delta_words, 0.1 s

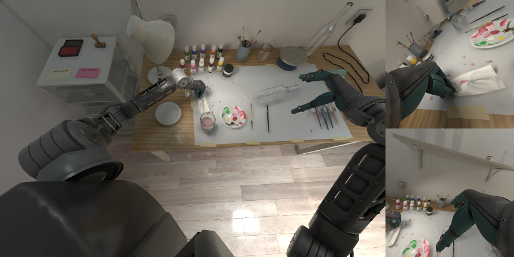R 350 351 257, -32 86 40, 28 -31 91, 96, tips 15 -12 123, 21 106 124, 4 106 125, -13 107 122. L 40 681 484, 1 100 1, -88 2 -47, 0, tips 12 -43 125, 21 -47 125, 3 -48 126, -12 -47 122. Base. Camera 700, 0 93 36, 100 0 0

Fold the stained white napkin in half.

R right 0 L right 0 open 1t503495498i500499500m500496500r500493501 B500500500
